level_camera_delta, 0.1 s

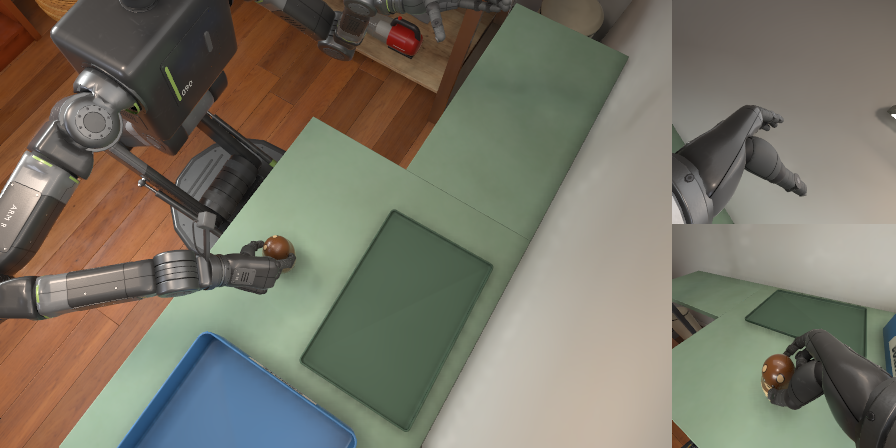R -123 894 246, 23 80 56, 93 0 -38, 36, tips 15 12 124, 15 81 125, 6 45 63, -10 43 56, -22 42 51. L 219 577 553, 41 -17 -90, -85 29 -44, 96, tips 15 12 123, 21 -106 124, 4 -106 125, -13 -107 122, -28 -104 102. Base. Camera 986, 0 95 32, 100 0 0

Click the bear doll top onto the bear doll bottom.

R500497500500500500504t500496500i500503500m500500500r500500499l500500501 L500500500500500500500 B500500500
